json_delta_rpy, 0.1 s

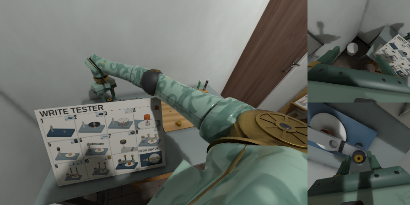R 639 -183 121, 0 0 -100, -13 99 0, 49. L 320 391 409, 68 -9 -73, -8 -100 5, 110. Base. Head -43 41. Camera 122 -57 500, 56 -52 -65, -68 -73 0

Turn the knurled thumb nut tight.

{"right": {"rotation": {"roll": 0.0, "pitch": 0.0, "yaw": 11.3}}}
